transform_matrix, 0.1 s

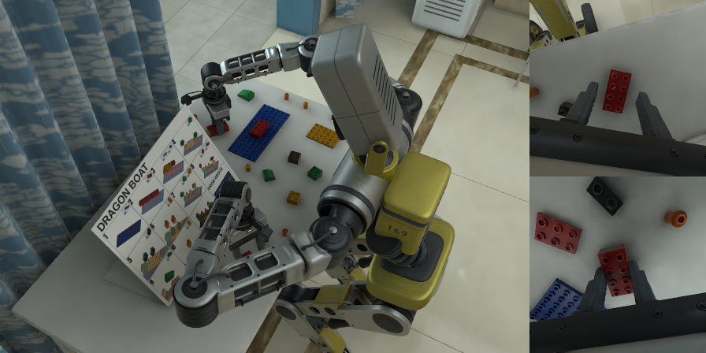R 568 -141 17, 0 0 -100, 81 -59 0, 31. L 243 221 49, -24 13 -96, 47 88 0, 53. Base. Camera -128 811 1274, 30 -54 -79, -88 -48 0
right matrix: 0.593 0.805 0.000 0.568 0.805 -0.593 0.003 -0.141 0.002 -0.002 -1.000 0.017; gripper: 0.031
left matrix: -0.848 0.472 -0.241 0.243 0.454 0.881 0.130 0.221 0.274 0.000 -0.962 0.049; gripper: 0.053
base: 0.000 0.000 0.000

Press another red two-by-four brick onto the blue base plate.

right matrix: 0.589 0.808 0.000 0.568 0.808 -0.589 0.003 -0.142 0.002 -0.002 -1.000 0.021; gripper: 0.021
left matrix: -0.848 0.472 -0.241 0.243 0.454 0.881 0.130 0.221 0.274 0.001 -0.962 0.049
